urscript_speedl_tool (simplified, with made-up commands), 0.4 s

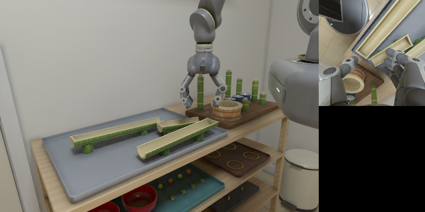R 149 214 761, -2 100 2, -96 -2 27, 74, tips 0 -51 176, 30 46 178, 0 46 178, -30 45 178. Base. Camera 355, -1 29 96, 100 4 0

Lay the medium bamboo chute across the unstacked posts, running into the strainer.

speedl(in_tool([0.132, 0.070, 0.000, 0.01, -0.01, 0.69]), a=5)
rq_move(140)
set_thumb([0.000, 0.016, 0.000])
set_index([0.000, 0.000, 0.000])
set_middle([0.000, -0.001, 0.000])
set_ring([0.000, 0.000, 0.000])
set_base([0.000, 0.000, 0.000])
